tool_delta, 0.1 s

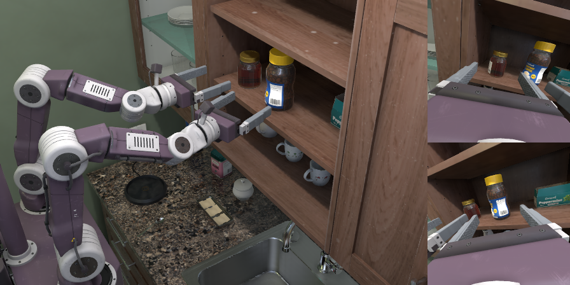R 69 677 1137, 68 0 73, 73 0 -68, 110. L -20 680 1293, 82 0 57, 57 0 -82, 109. Camera 1446, -2 57 82, 100 3 0

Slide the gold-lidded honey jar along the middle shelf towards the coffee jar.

R499500502 L499500498500499500500
